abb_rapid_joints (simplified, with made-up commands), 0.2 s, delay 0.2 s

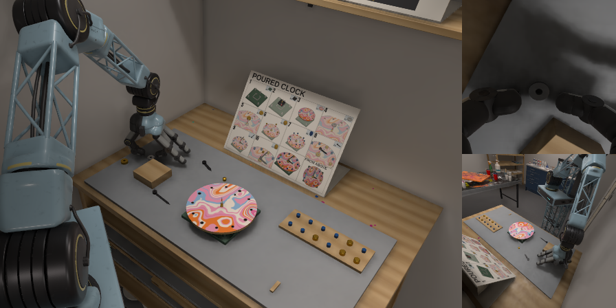R joints -78 55 -20 87 25 43 77, 384 685 888, -1 1 -100, 87 -50 -1, 36, tips 0 -31 158, 30 124 157, 0 28 160, -30 123 159. Torso joints 583. Camera 164 -516 1778, 32 74 -59, 92 -39 2
MoveAbsJ [-77.8,55.0,-20.3,86.5,25.3,42.8,76.7], v10, fine, tool0;
g_MoveTo 35.7;
Set_thumb [0.0,-30.9,157.8];
Set_index [30.3,124.5,156.9];
Set_middle [0.0,28.1,160.2];
Set_ring [-30.3,122.8,158.7];
Set_torso [582.6];

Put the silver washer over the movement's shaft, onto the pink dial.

MoveAbsJ [-77.3,56.2,-19.8,86.1,25.5,42.0,76.3], v30, fine, tool0;
g_MoveTo 34.3;
Set_thumb [0.0,-28.8,157.8];
Set_index [30.3,124.7,157.3];
Set_middle [0.0,26.7,160.4];
Set_ring [-30.3,125.0,156.6];
